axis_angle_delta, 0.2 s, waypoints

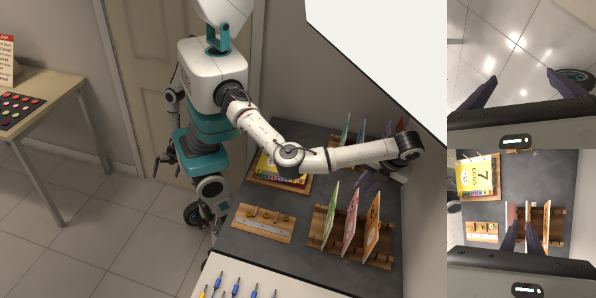R 352 -592 1040, -2 31 -95, 65 -72 -25, 22. L -181 326 393, -34 0 -94, 94 3 -34, 128. Base. Camera -299 -1128 1860, 24 71 -67, 94 -33 -2

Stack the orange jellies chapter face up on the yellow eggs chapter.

right position: 1.5 -3.4 -0.5; rotation: -0.87 -0.09 0.48 9.4
base: 0.0 0.0 0.0
